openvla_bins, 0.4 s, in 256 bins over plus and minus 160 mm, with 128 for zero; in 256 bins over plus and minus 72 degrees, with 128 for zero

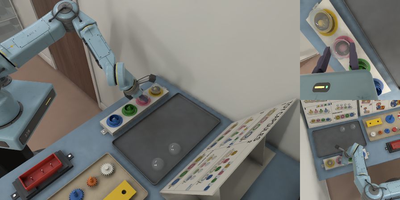R -23 -7 966, 52 45 72, 34 67 -66, 48. Base. Camera 742, -1 -70 -71

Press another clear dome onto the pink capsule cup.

127 132 132 128 128 128 128 128 128 128
